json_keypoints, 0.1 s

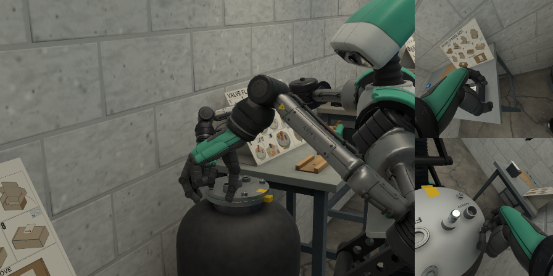R 537 -141 34, -1 -1 -100, -28 96 0, 9, tips 17 30 106, 18 63 109, 7 45 63, -10 42 56, -22 42 51. L 339 399 232, 0 -1 -100, -99 -17 0, 44, tips 15 -17 125, 24 -76 125, 6 -77 125, -10 -40 66, -22 -39 60. Base. Camera 52 1200 567, 33 -91 -26, -94 -34 -3
{"right": {"points": [538.2, -139.8, 154.0, 540.9, -154.4, 34.0, 532.8, -126.6, 34.0], "thumb": [17.3, 29.8, 106.4], "index": [17.9, 62.6, 108.8], "middle": [6.6, 45.0, 62.8], "ring": [-10.4, 42.0, 56.0], "little": [-21.8, 41.6, 50.6]}, "left": {"points": [339.1, 399.5, 351.7, 307.1, 393.3, 231.9, 370.3, 404.2, 231.6], "thumb": [15.1, -17.2, 124.5], "index": [23.8, -76.1, 125.4], "middle": [6.4, -76.7, 125.4], "ring": [-9.6, -40.4, 66.4], "little": [-21.7, -39.5, 59.6]}, "base": [0.0, 0.0, 0.000]}

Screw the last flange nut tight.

{"right": {"points": [537.1, -138.3, 156.5, 548.1, -151.9, 36.6, 524.5, -127.3, 36.5], "thumb": [17.3, 27.4, 106.4], "index": [16.9, 67.6, 107.8], "middle": [6.6, 44.0, 67.8], "ring": [-10.4, 41.5, 59.5], "little": [-21.8, 40.6, 53.6]}, "left": {"points": [339.5, 400.0, 351.4, 307.4, 393.6, 231.6, 370.6, 404.5, 231.3], "thumb": [15.1, -17.3, 124.5], "ring": [-9.6, -40.4, 66.5], "little": [-21.3, -39.5, 58.9]}, "base": [0.1, 0.0, 0.000]}
